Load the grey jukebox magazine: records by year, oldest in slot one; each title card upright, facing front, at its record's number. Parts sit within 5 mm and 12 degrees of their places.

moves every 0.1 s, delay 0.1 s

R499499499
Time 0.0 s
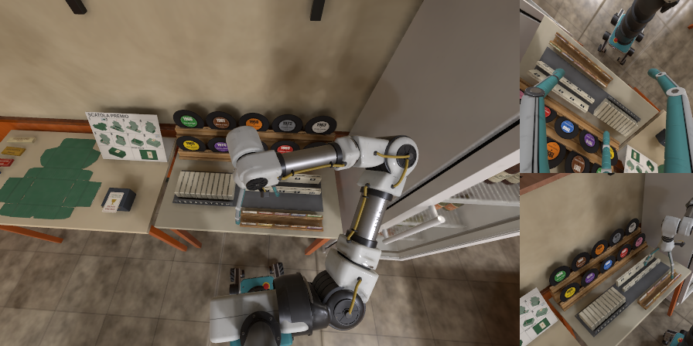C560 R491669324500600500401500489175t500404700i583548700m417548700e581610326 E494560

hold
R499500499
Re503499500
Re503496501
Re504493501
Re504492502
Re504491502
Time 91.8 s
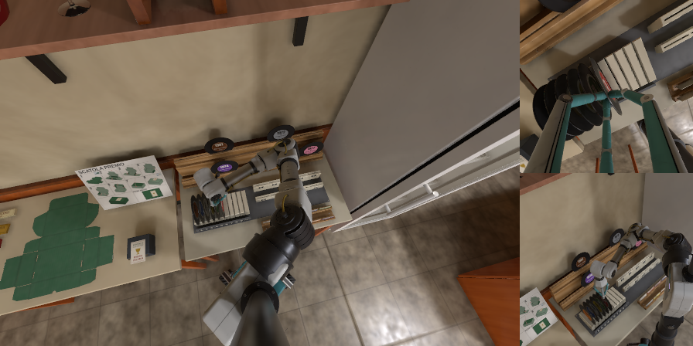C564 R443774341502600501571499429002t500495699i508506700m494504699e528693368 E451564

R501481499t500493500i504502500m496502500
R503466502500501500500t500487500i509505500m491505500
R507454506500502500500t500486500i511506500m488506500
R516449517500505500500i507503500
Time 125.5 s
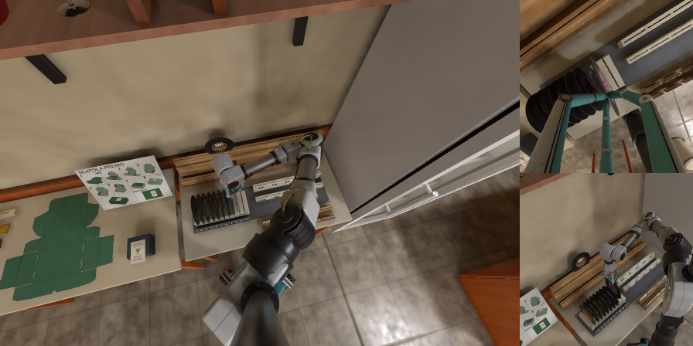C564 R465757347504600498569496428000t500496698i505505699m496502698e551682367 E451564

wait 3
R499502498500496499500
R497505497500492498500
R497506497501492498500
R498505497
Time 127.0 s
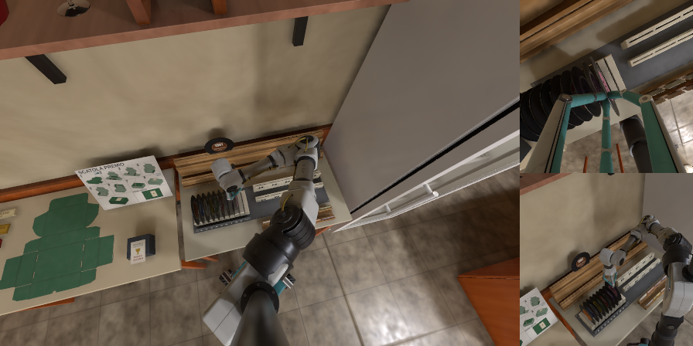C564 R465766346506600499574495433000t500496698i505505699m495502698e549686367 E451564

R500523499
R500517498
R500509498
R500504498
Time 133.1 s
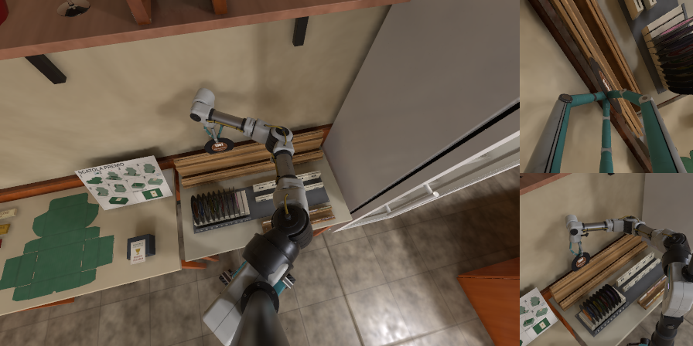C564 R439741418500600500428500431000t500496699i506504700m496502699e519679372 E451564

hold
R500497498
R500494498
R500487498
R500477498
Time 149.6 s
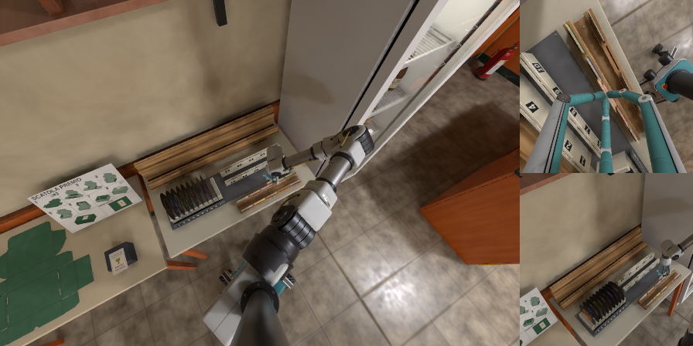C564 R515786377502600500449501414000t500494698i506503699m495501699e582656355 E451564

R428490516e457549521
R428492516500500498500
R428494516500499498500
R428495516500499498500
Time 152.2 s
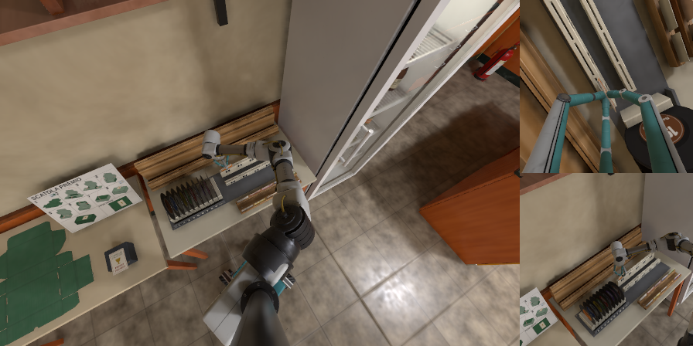C564 R446790401511599499451504413000t500494698i506503699m495501699e521695366 E451564

R497505501
R497504498
R498504498500499502500
R500505499499499504500
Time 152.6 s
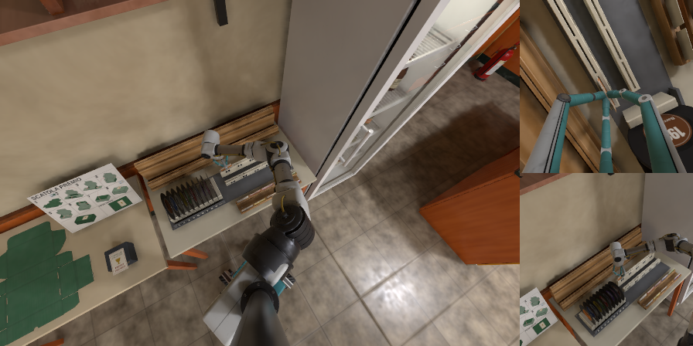C564 R444792402510599499451504413000t500494698i506503700m495502699e519696366 E451564

R503506500497500506500
R505506501496500507500
hold
R503502500
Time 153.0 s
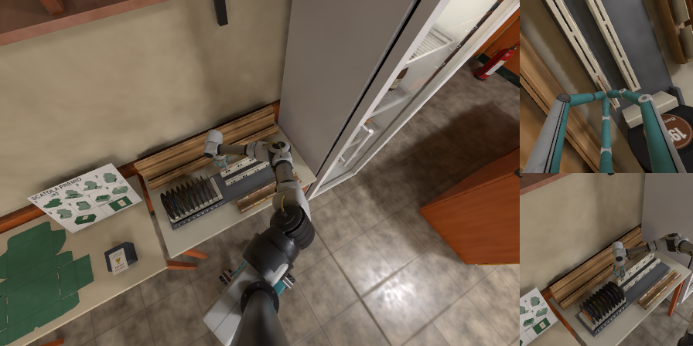C564 R445794402505600496451499413000t500494698i506503700m495502699e521696366 E451564

hold
R501499498500500501500
hold
hold
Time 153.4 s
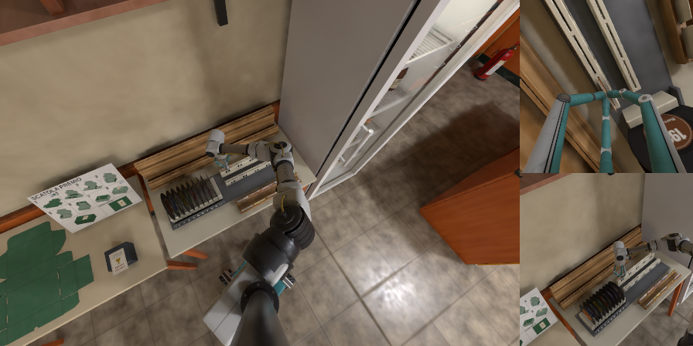C564 R445794402503600495451497413000t500494698i506503700m495502699e523696366 E451564

Rt500507497i489494495m510496496
R500498499t500502499i496498499m503499499
R500497499t500499500i501500500m499500500
R500496499t500499500i501500500m499501500
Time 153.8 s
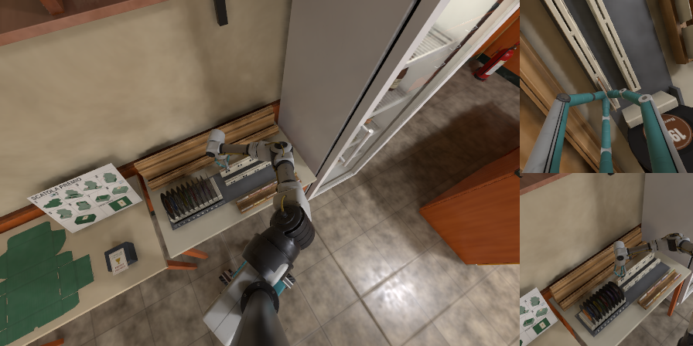C564 R445794402503600495451497413001t500493699i507504700m495502699e523696366 E451564

R500489498t500498500i501501500m499501500
R502481498t500498500i501501500m498501500
R513472496t500494500i505503499m494504500
R528468493t500489500i510505499m490507500
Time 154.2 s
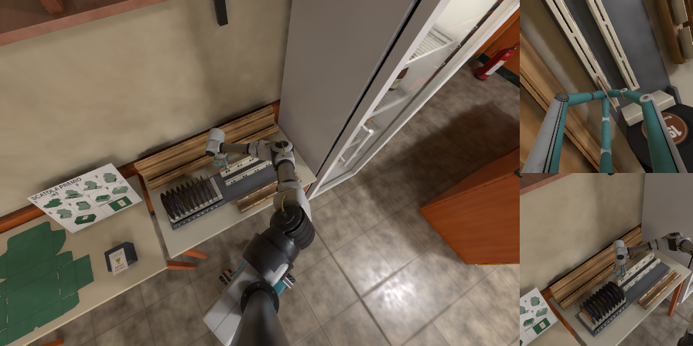C564 R445791402503600495451497413005t500490699i509505700m493503699e524696366 E451564

R547472489t500489501i510506500m489507501
R561481485501501500500t500493501m493505500
R570490483m497502500
R574495482501501501500t500499500
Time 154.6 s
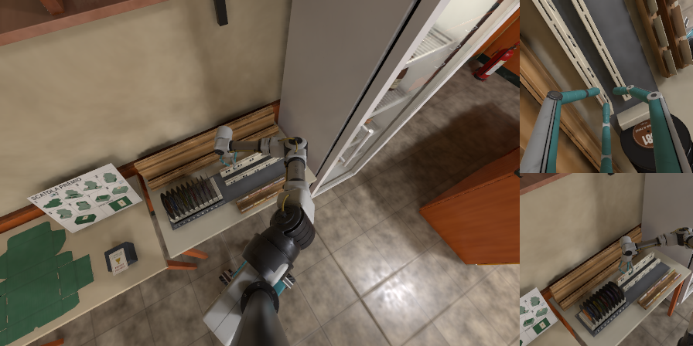C564 R459784399502600496451498413030t500478699i519511700m481511699e537690367 E451564

R575499482
R575501482501501501500
R575503482
R575504482501501500500
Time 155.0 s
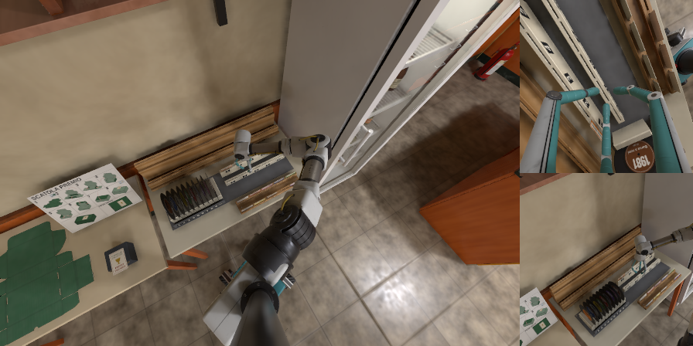C564 R482784395501600497450498413031t500478699i519511700m481511699e559681364 E451564

R575506482501501500500
R575508482502501501500
R574511482
R572513482
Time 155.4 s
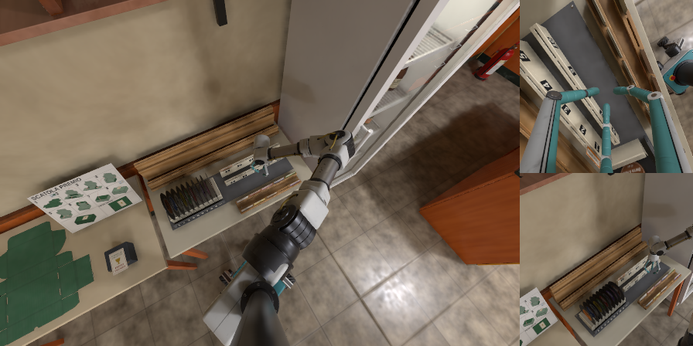C564 R507787389500600499449500414031t500478699i519511700m481511699e578664358 E451564

R566518484
R557523486501500500500
R541525489
R525522493
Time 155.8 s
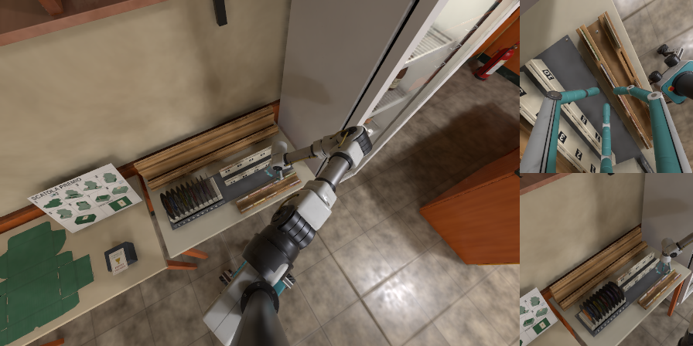C564 R524792386500600500449500414031t500478699i519511700m481511699e582656355 E451564

R512514496500500500500
hold
R502502498
hold
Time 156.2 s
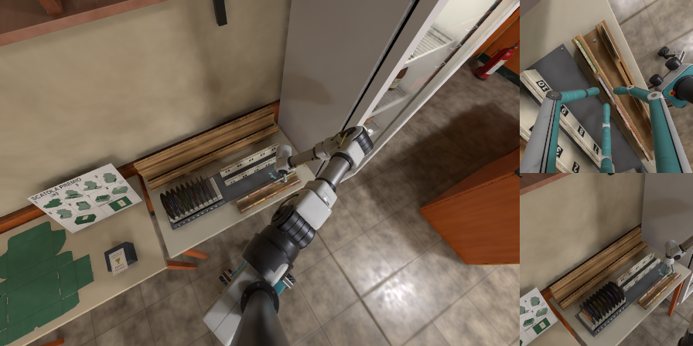C564 R529797385500600500449500414031t500478699i519511700m481511699e583656354 E451564

hold
hold
R500505499t500503500i497498500m502499500
R500511498t500505500i495497500m504498500
R500516498t500505500i495497500
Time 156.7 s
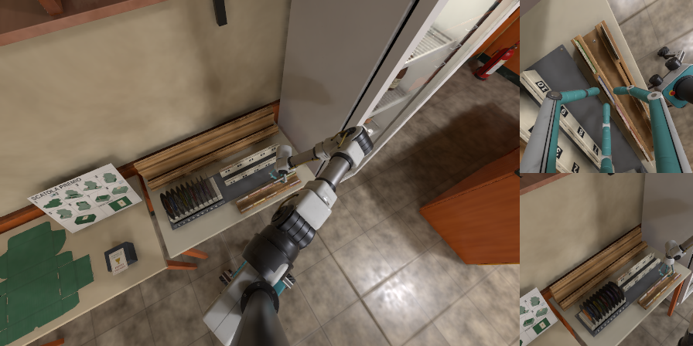C564 R529798385500600500449500414030t500479699i519511700m481511699e583656354 E451564

R500518498t500505500i495497500m504498500
R500516499t500505500i495497500m504498500
R500512498t500505500i495497500m504498500
Rt500505500i495497500m504498500
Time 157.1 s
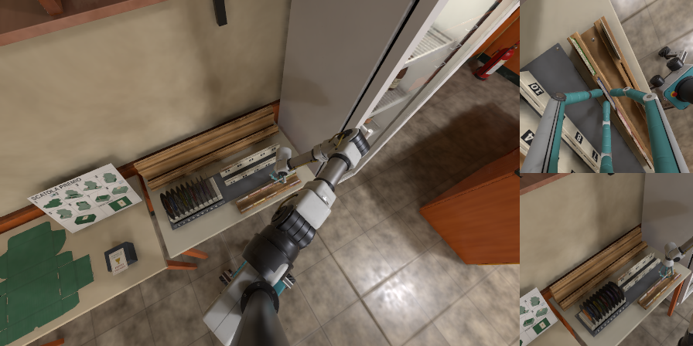C564 R529803385500600500449500414016t500486699i512507700m487508699e582661355 E451564

Rt500505500i495497500m504498500
Rt500505500i495497500m504498500
Rt500501500i499499500m504498500
Rt500499500m504497500
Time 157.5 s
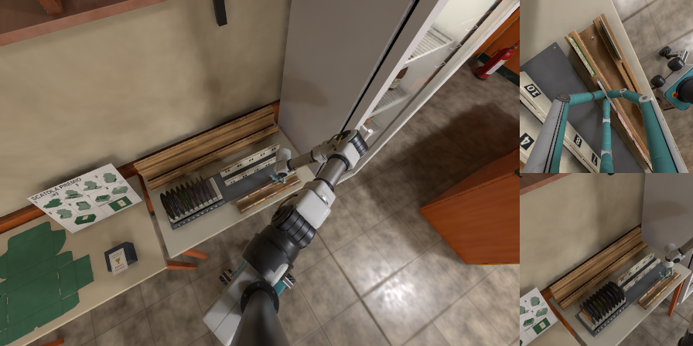C564 R529805385500600500449500414004t500492700i507504700m491505699e581662355 E451564

R500499499m504497500
Rm505497500
Rt500504499i494497498m504499499
Rt500508497i489494495m508496496
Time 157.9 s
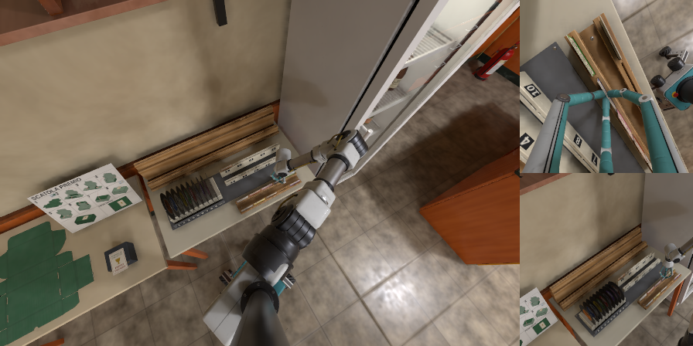C564 R529805385500600500449500414003t500491700i508504700m494502700e581662355 E451564

Rt500511496i484491493m513494493
R500498498t500510496
R500495498
R500489498
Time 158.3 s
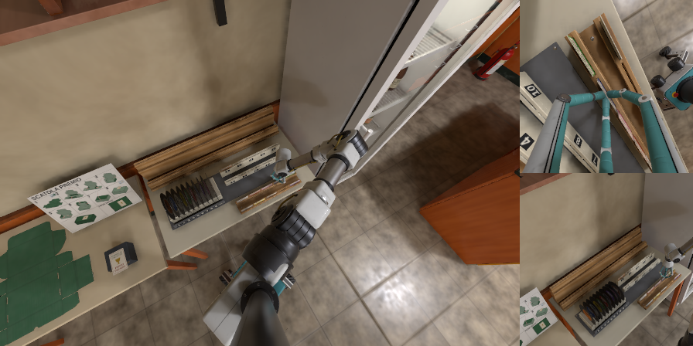C564 R529805385500600500449500414000t500494699i506503700m496502699e581662355 E451564

R499480499
R496466500
R489453502
R476448506500500499500
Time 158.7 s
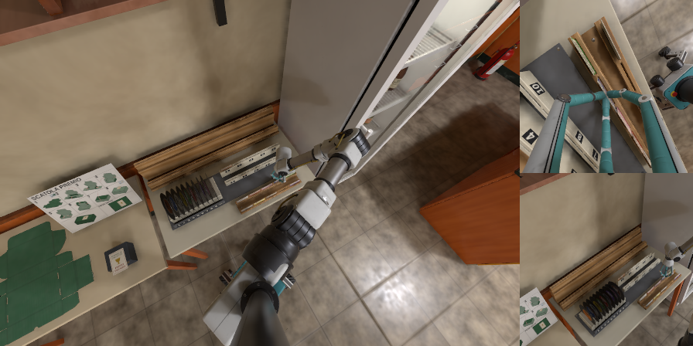C564 R529801385500600500449500414000t500494698i506503700m496502699e582659355 E451564

R461451510500500498500
R448461514
R439472517499499497500
R435481519499499497500
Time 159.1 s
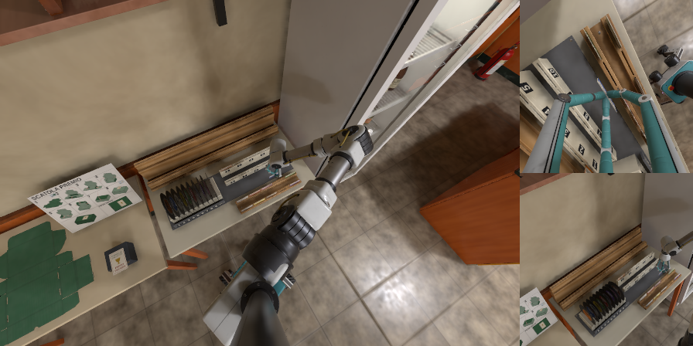C564 R519786388501600500449501414000t500494698i506503700m496502699e582655355 E451564

R432487520499499497500e462547520
R431491520500500497500
R430494521500500497500
R430499520501500497500
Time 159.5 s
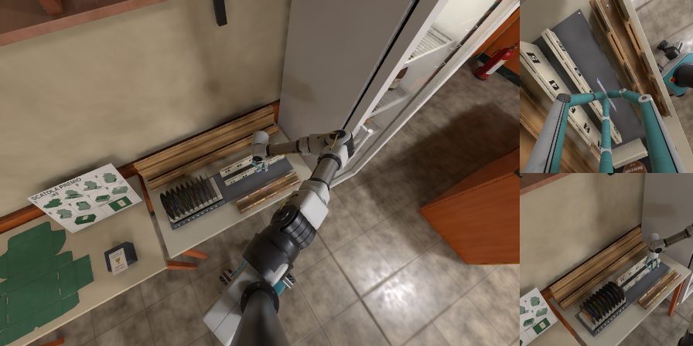C564 R499782394504600499449501414000t500494698i506503700m496502699e572669360 E451564

R432503520501499497500
R438509517
R447513515501499498500
R462516510
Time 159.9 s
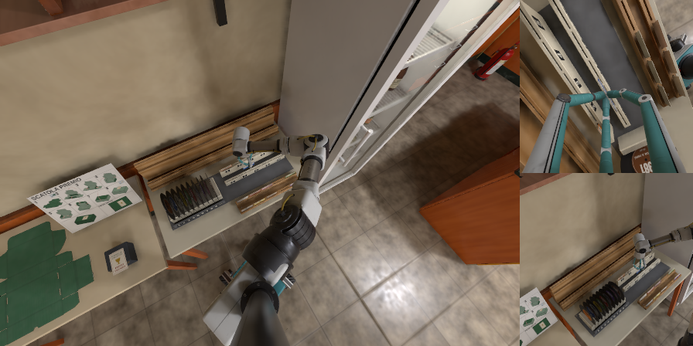C564 R479782400507600499450503413000t500494698i506503700m496502699e554683365 E451564

R477516505
R489512502
hold
R499502499500500500500
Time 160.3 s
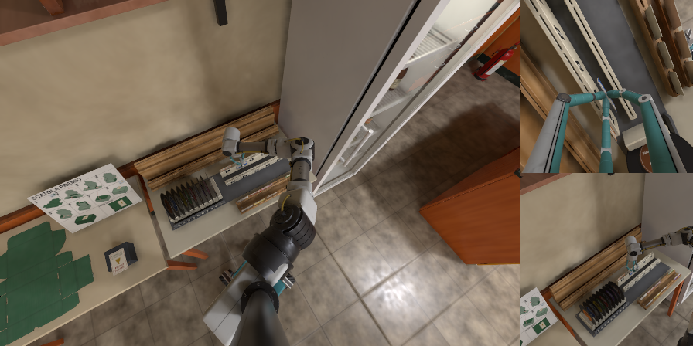C564 R469787403509600499450504413000t500494698i506503700m496502699e544690366 E451564

hold
hold
hold
hold
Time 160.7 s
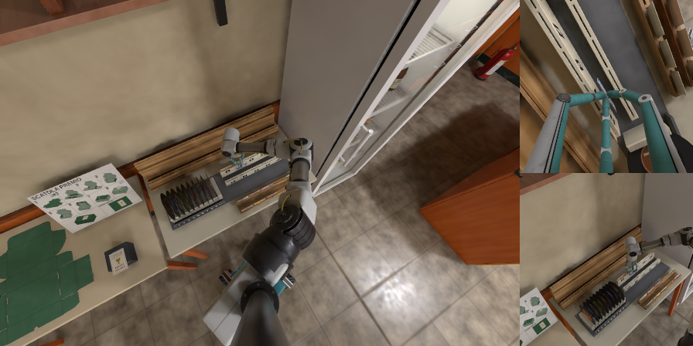C564 R469788404509600499450504413000t500494698i506503700m496502699e543690366 E451564

R498499503
R494500508500501499500
R490500515499501499500
R487501520499501498500
R487501520
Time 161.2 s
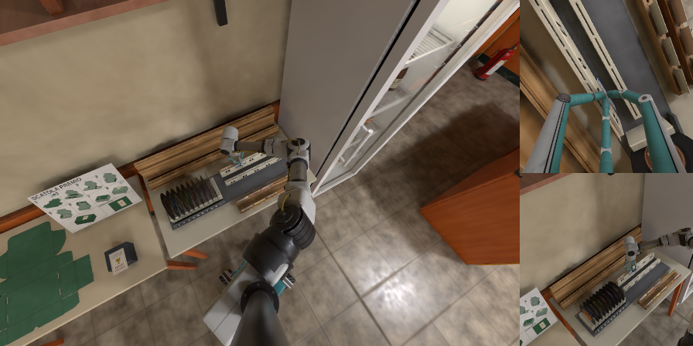C564 R467789407509600498450503414000t500494698i506503700m496502699e540691366 E451564

R489502517
R493503511
R496505506
R498505501
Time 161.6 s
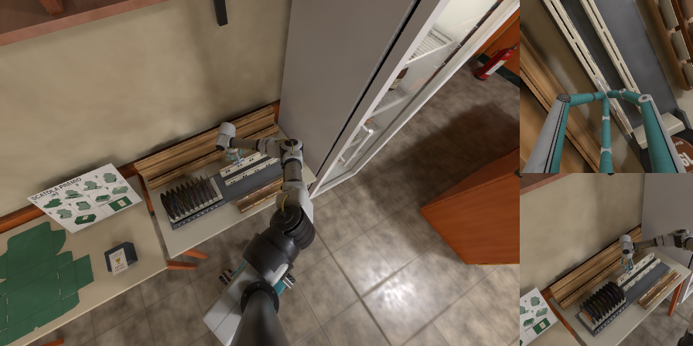C564 R464790412510599498450503414000t500494698i506503700m496502699e533693367 E451564

R497505498
R499504498500500502500
R500505498499500504500
R503506500497500506500
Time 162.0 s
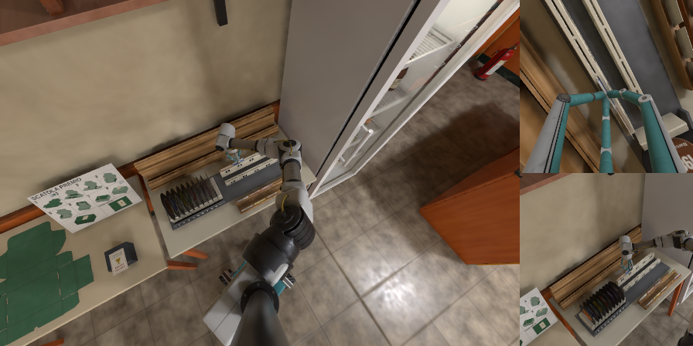C564 R463792412510599498450503414000t500494698i506503700m496502699e532694366 E451564

R505506501496500507500
R504504501
hold
hold
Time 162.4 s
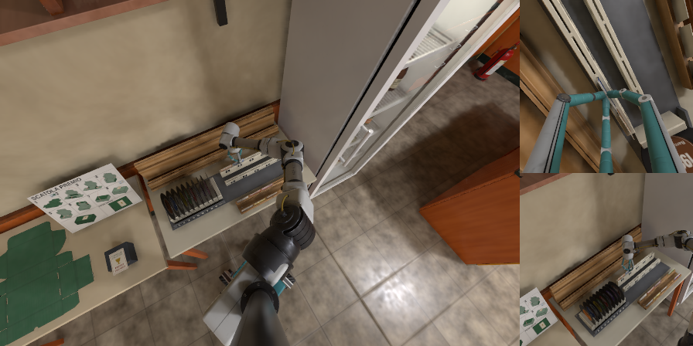C564 R464794412504600494450497414000t500494698i506503700m496502699e534694366 E451564

R501499498500500501500
hold
hold
R500498499t500507498i489494495m509495496
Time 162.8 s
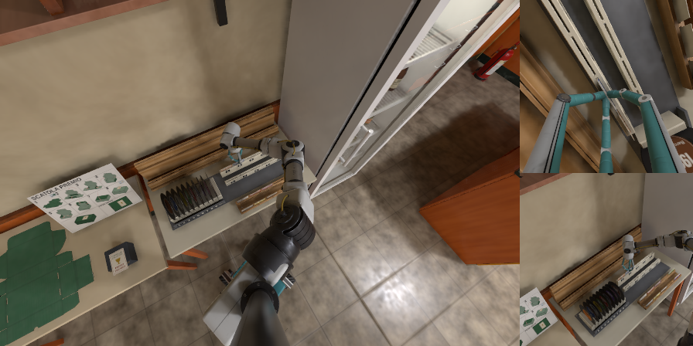C564 R464794412503600494450496414000t500494698i506503700m496502699e535694366 E451564

R500497499t500502500i496498499m503498499
Rt500499500i501500500m499500500
R500495498i501501500m499501500
R500489498t500498500i501501500m499501500
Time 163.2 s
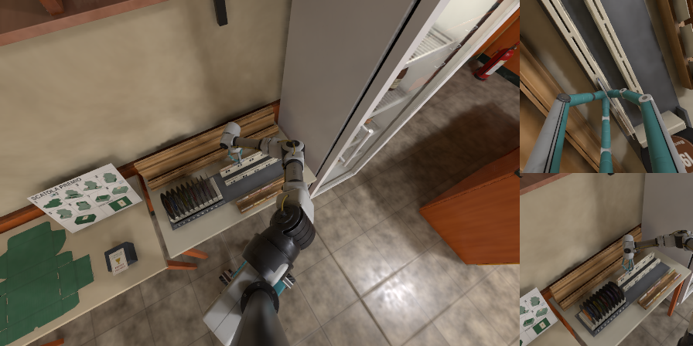C564 R464794413503600494450496414002t500492699i508504700m494502699e535694366 E451564

R500481496t500498500i501501500m498501500
R501472486t500494500i505503500m494504500
R504467473t500489500i509505499m490507500
R507472454501500500500t500489500i510506499m489507500e534483500
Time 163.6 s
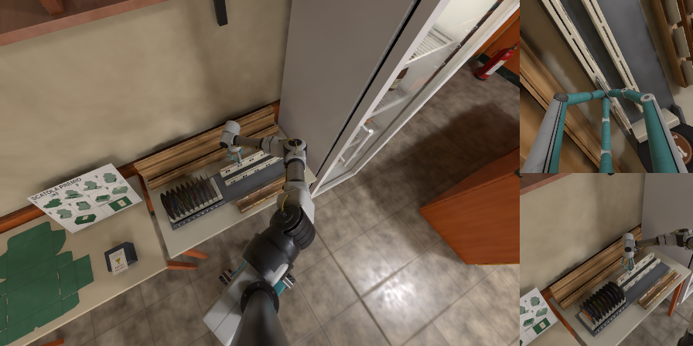C564 R464789411503600494450496414012t500487699i511506700m490505699e537692366 E451564

R509481439
R510492428502501501500i503502500
R510499424
R511505422502501501500
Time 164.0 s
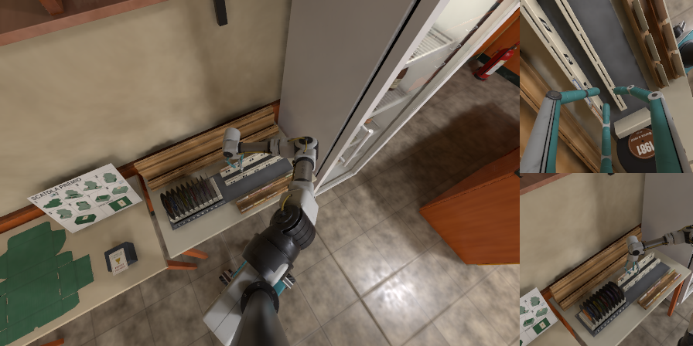C564 R467783394502600496449498414031t500478699i519511699m481511699e547688366 E451564

R511508423502500501500t500499500
R510511423502500501500
R510515426
R509522432501500501500
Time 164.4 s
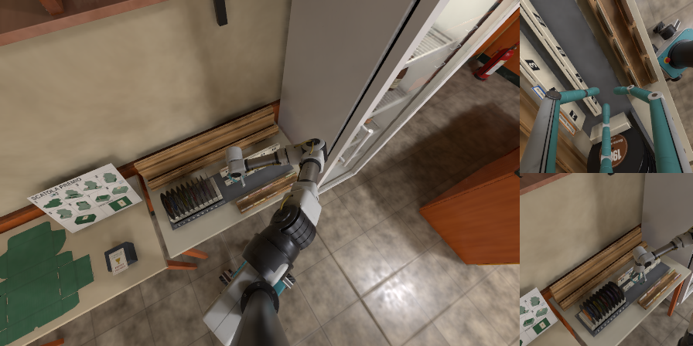C564 R470786371501600499449500414032t500477699i519511699m481511699e556687364 E451564

R507527443
R505528460
R502524476
R501516488
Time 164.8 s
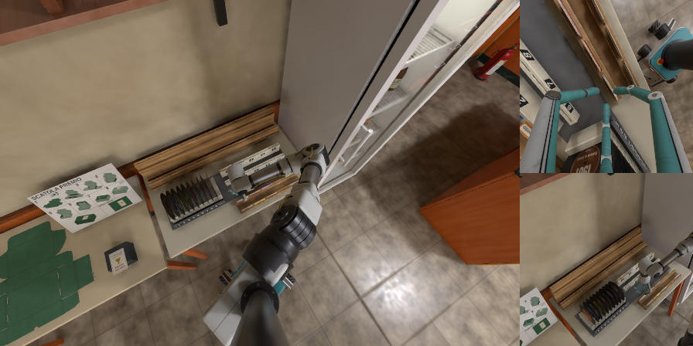C564 R472794355500600500449500414032t500477699i519511699m481511699e558692361 E451564

hold
hold
hold
hold
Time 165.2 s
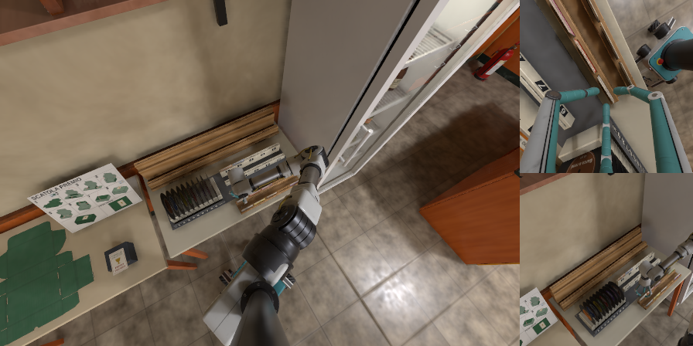C564 R472798353500600500449500414032t500477699i519511699m481511699e558694360 E451564

R501505499t500501500i498499500m502499500
R501511499t500503500i496498500m504498500
R501516499
R501518499t500503500i496498500m504498500
R501516499t500503500i496498500m504498500
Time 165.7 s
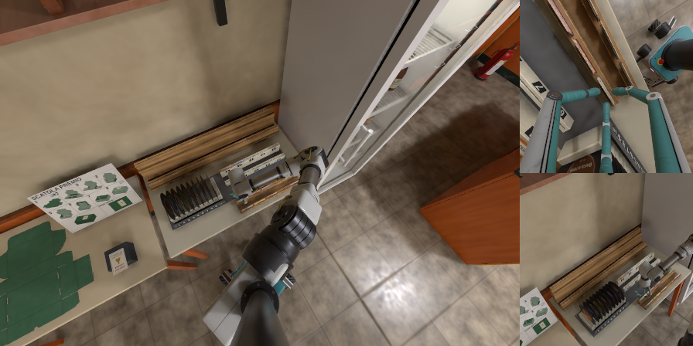C564 R472800353500600500449500414025t500480699i516509699m484509699e557696359 E451564

R501512498t500503500i496498500m504498500
R500506498t500503500i496498500m504498500
Rt500503500i496498500m504498500
R500500499t500503500i496498500m504498500
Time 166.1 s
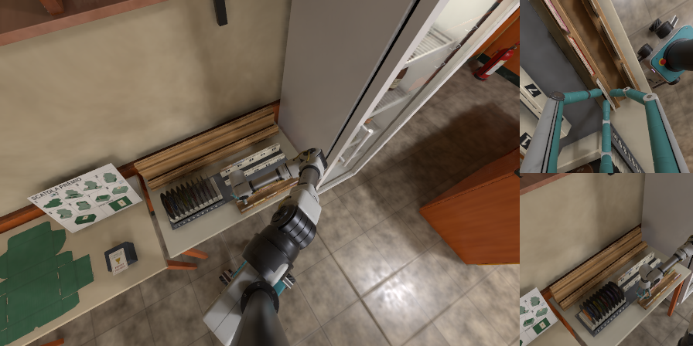C564 R473805353500600499449500414015t500484699i511507699m489507699e557698359 E451564

Rt500503500i496497500m504498500
Rt500503500i496497500m504498500
R500499499t500503500i496497500m504498500
Rt500503501i501500500m499500500
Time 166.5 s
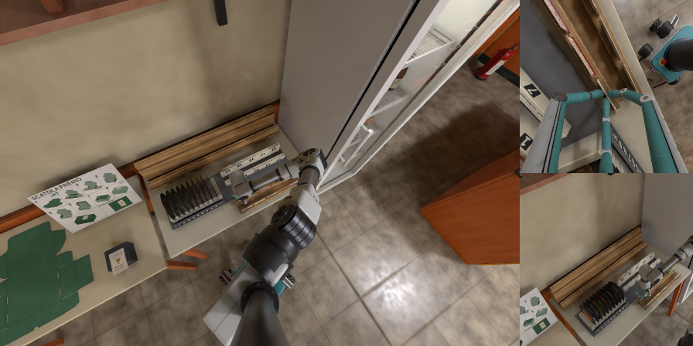C564 R472805353500600500449500414006t500488699i507504700m493504699e557698359 E451564

Rt500503501i501501500m499501500
Rt500504501
Rt500506500
R500498499t500502499i498499499m502499499
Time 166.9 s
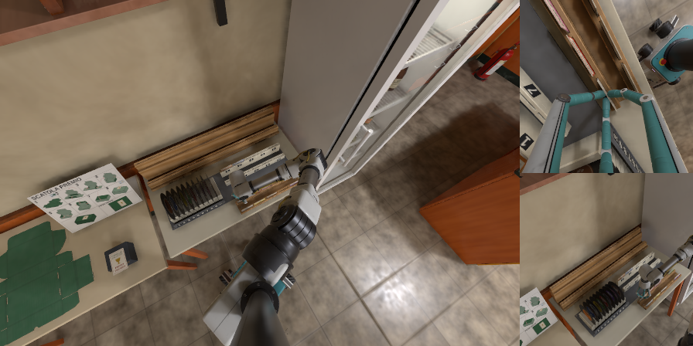C564 R473805353500600500449500414004t500492700i508505700m492504700e557698359 E451564

R500496499t500504497i493495497m507496497
R500488499t500507497i489493496m511494496
R500479499i489494496
R500462501
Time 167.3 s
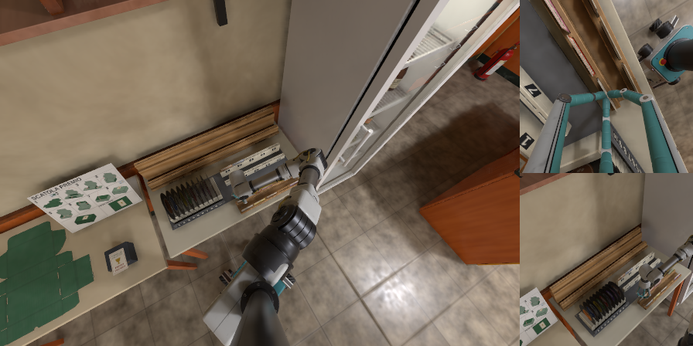C564 R473804353500600500449500414000t500494699i507504699m495503699e557697359 E451564

R501449505t500507497
R505441517500500499500i490493495m509495496
R508441530500500498500
R512451545i489493495
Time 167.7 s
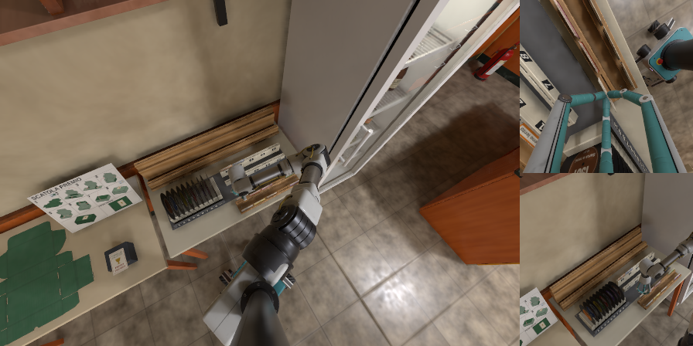C564 R473791355500600500449500414000t500495699i506504699m495503699e560691361 E451564

R514464557500500497500t500508497m510495496
R516477565500500497500
R518487569499499497500i489493495
R518495571500499497500m511494495
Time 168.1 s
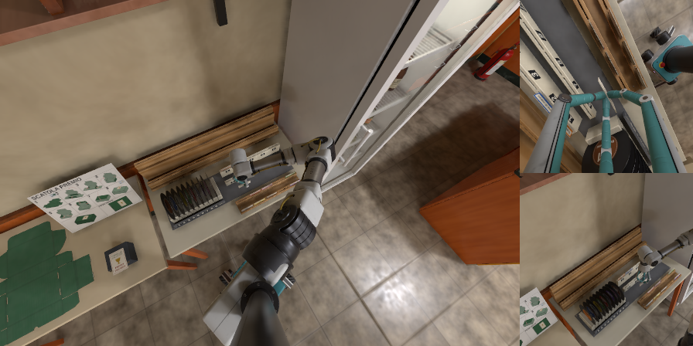C564 R477779371503600500449501414000t500495699i506504699m495502699e563681363 E451564

R518501571500499497500i488492495e493494505
R518506571500500497500
R518510569500500497500t500509496
R516516563i487492494m512494495
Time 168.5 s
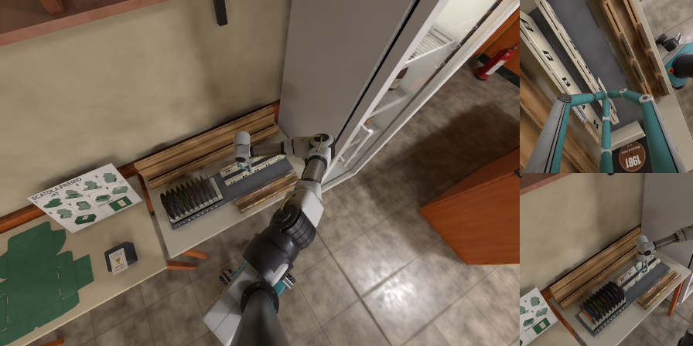C564 R482779393506600499450502414000t500495699i506504699m495502698e561679364 E451564

R515520554501500498500
R511521538
R507519523
R503513510
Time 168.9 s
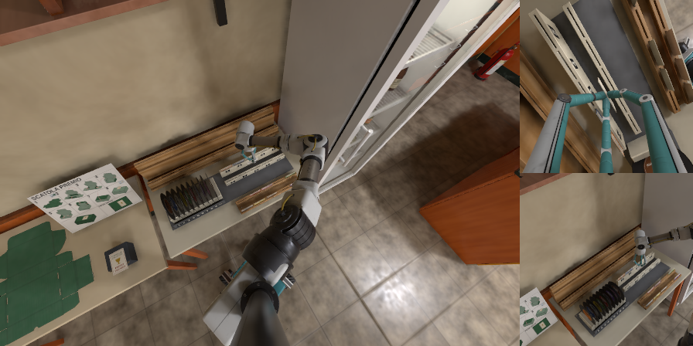C564 R487785411508600498450502414000t500495698i506504699m495502698e555683365 E451564

R502507503
hold
hold
hold
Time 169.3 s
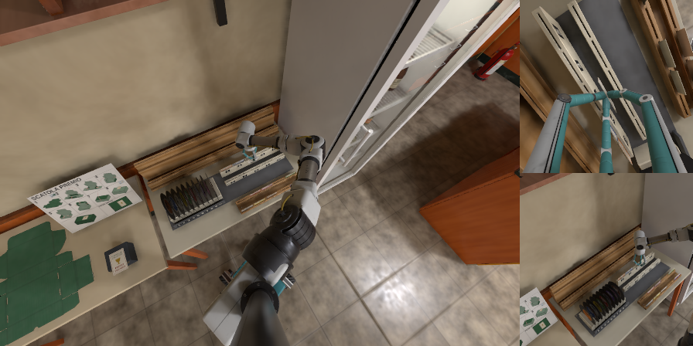C564 R488788414508600499450503414000t500495698i506504699m495502698e554684365 E451564

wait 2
R497499504500499500500
R494500509499499500500
R490501516498499501500
R488502520497499501500
